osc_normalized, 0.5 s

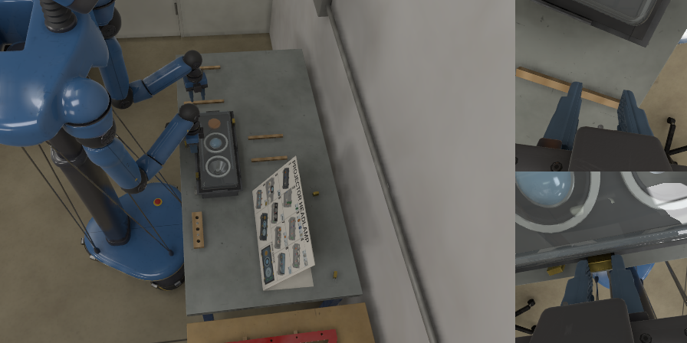R 325 50 106, 0 0 -100, 0 -100 0, 23. L 353 313 112, 1 -2 -100, -98 -18 0, 40. Base. Camera 382 -954 1587, 11 50 -86, 99 -13 6

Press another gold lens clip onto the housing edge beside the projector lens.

[0.000, -0.004, 0.019, 0.000, 0.000, 0.000, 0.20, -0.007, -0.018, 0.007, 0.000, 0.000, 0.000, 0.16, 0.000, 0.000, 0.000]
